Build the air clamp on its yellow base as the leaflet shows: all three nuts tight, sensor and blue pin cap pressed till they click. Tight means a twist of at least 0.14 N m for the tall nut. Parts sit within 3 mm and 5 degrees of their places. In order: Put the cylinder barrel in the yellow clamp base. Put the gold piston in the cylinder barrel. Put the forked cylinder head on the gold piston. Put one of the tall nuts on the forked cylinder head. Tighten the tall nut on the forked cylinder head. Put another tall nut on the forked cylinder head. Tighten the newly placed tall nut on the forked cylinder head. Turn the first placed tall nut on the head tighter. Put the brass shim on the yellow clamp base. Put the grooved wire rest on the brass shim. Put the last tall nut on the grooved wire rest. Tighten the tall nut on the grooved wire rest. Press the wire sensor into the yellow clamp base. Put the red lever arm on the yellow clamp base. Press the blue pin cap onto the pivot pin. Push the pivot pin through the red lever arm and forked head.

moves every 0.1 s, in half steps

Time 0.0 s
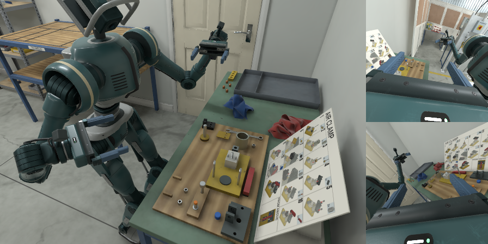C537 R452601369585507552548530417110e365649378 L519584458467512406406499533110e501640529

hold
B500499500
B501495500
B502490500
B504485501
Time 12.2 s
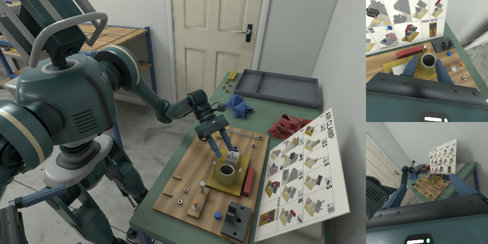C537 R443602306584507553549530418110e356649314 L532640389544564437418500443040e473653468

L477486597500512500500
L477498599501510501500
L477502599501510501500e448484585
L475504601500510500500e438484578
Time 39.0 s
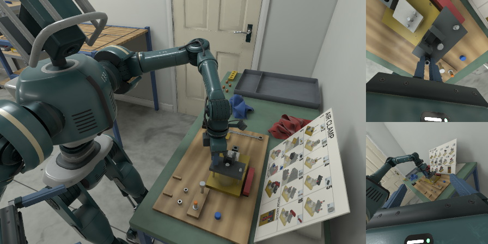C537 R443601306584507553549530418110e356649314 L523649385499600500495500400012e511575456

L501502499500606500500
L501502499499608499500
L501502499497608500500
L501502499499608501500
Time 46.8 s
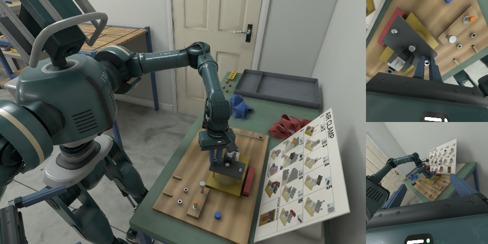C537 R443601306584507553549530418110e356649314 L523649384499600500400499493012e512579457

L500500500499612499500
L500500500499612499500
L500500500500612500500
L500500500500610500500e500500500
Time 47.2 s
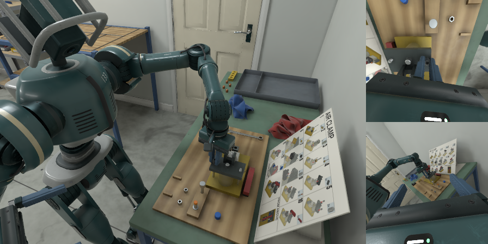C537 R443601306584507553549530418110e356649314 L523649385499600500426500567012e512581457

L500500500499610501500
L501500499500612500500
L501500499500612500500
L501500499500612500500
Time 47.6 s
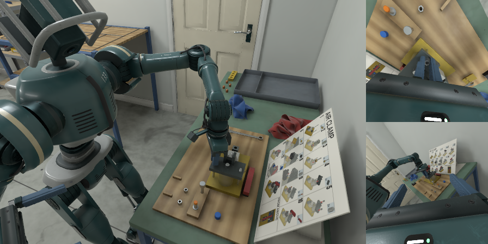C537 R443601306584507553549530418110e356649314 L523649385499600499497500600012e512581457

L501500499500610500500
L501500499500610500500e500500500
L501500499500612500500
L501500499500612500500
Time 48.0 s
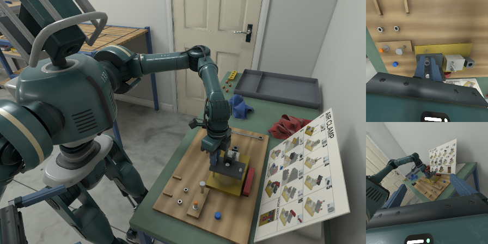C537 R443601306584507553549530418110e356649314 L523649385499600500570501571012e512582457

L501500499499604501500
L501500499499566499500
L501500499499526499500
hold
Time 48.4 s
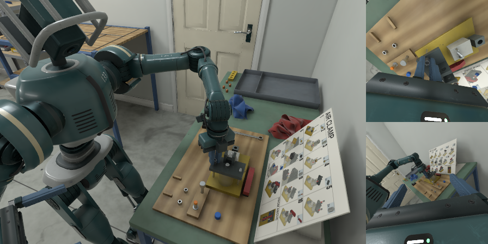C537 R443601306584507553549530418110e356649314 L523649385499600500592501538012e512583458

hold
L501500499500500500510
L501500499500500500507
hold
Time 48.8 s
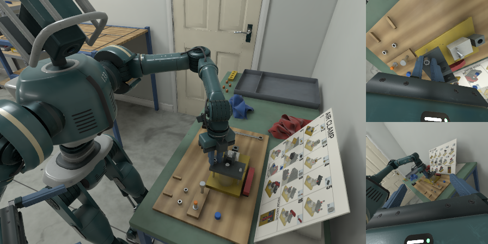C537 R443601306584507553549530418110e356649314 L523649384499600500592501538019e512583457

hold
L499500501500492500500
L500500500500454500500
L500500500500414500500e500492497
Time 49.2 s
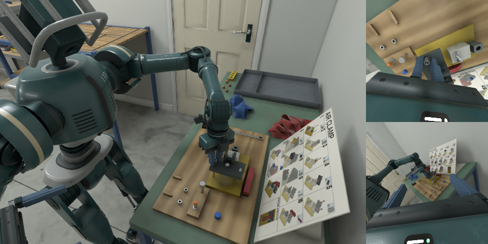C537 R443601306584507553549530418110e356649314 L523649384499600500582501557019e512583458

L500500500500394500500
L500500500500390500500
L500500500500388500500
L500500500500388500500e499490499
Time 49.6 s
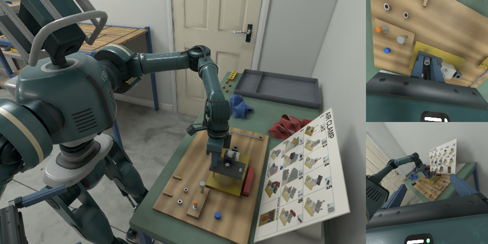C537 R443602306584507553549530418110e356649314 L523649385499600500516501599019e512582457

L500500500500388500500
L500498500500388500500
L500498500500388500500
L500500500500390500500
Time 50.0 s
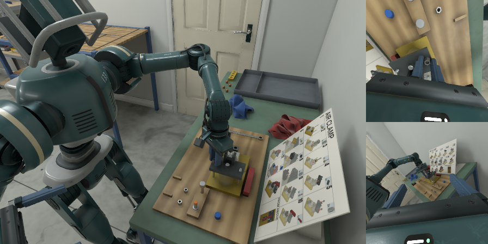C537 R443601306584507553549530418110e356649314 L523649385499600499440500580019e512581457

L500500500500390500500
L500500500500388500500e499490499
L500500500500388500500
L500500500500390500500
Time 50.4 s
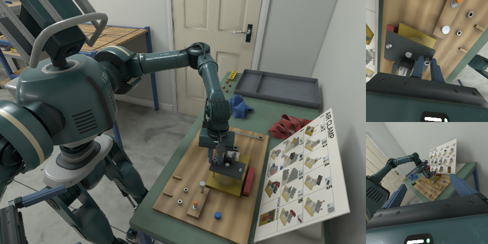C537 R443601306584507553549530418110e356649313 L523649384499600499401499512019e512579457

L500500500500390500500
L500500500500388500500
L500500500500388500500
L500500500500390500500e499488499
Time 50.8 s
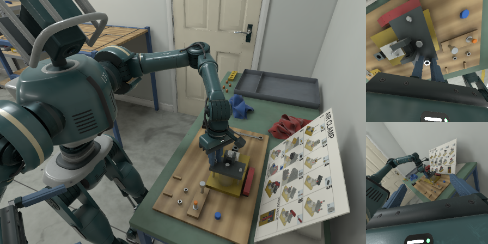C537 R443601306584507553549530418110e356649313 L523649384499600499422499437019e512579457

L500500500500390500500
L500500500500388500500
L500500500501388501500
L500500500501388501500
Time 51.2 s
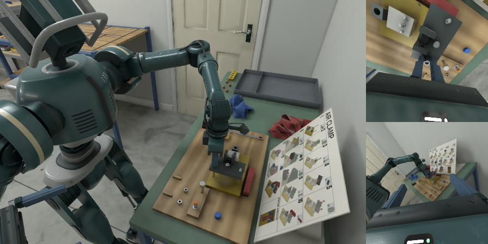C537 R443601306584507553549530418110e356649314 L523649384499600499492499400019e512577456

L500500500500390500500e499488496
L500500500501390499500
L500500500500388500500
L500502500500396500500
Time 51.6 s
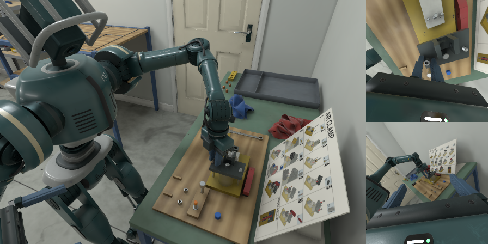C537 R443602306584507553549530418110e356649314 L523649384499600499566500425019e511575456

L500500500500434500500
L500498500500474500500
hold
L500500500500500500481
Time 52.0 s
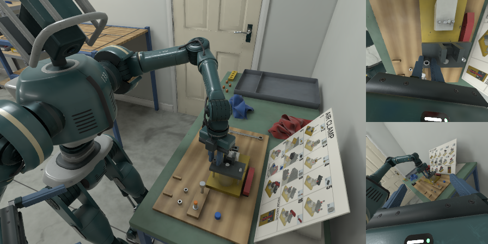C537 R443601306584507553549530418110e356649314 L523649384499600499580500440019e511574456

hold
hold
hold
L500500500500508500500
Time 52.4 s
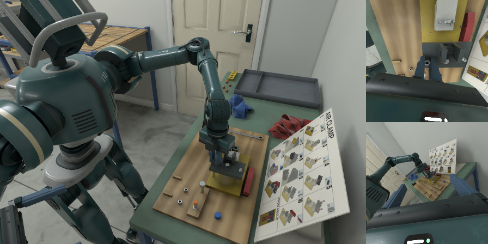C537 R443601306584507553549530418110e356649314 L523649385499600499579500439012e511574456

L500500500500546500500
L500500500500586500500
L500500500500606500500e500502500
L500500500500610500500
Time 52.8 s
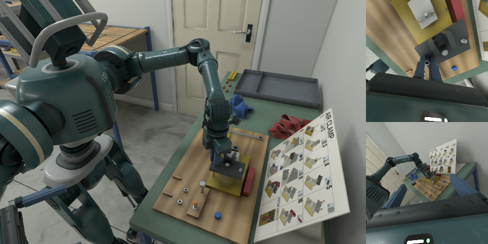C537 R443602306584507553549530418110e356649314 L523649385499600499530500405012e511575456

L500500500500612500500
L500500500500612500500
L500500500500610500500
L500500500500610500500
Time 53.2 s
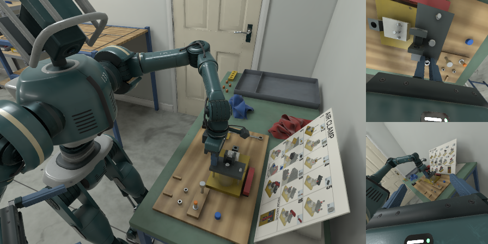C537 R443601306584507553549530418110e356649314 L523649384499600500453499412012e512577456

L500500500499612501500
L500500500499612501500e500500503
L500500500500610500500
L500500500500610500500
